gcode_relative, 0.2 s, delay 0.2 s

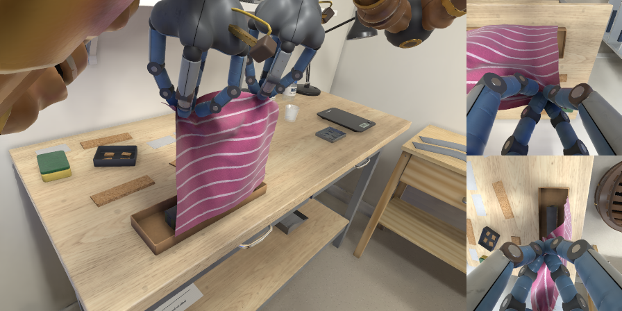R 510 -32 1202, 26 0 -97, -68 71 -18, 3, tips 0 -10 180, 12 -1 180, 0 13 181, -14 0 181. L 511 156 1201, 25 1 -97, -69 71 -18, 0, tips 0 11 179, 25 0 176, 3 -4 178, -13 -2 178. Base. Camera 161 407 1367, 59 -63 -51, -68 -72 10

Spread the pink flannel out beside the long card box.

T1 G91 G1 X4.7 Y0.7 Z-0.6 A0.0 B0.0 C0.0 S0.0
T2 G91 G1 X5.1 Y0.7 Z-0.7
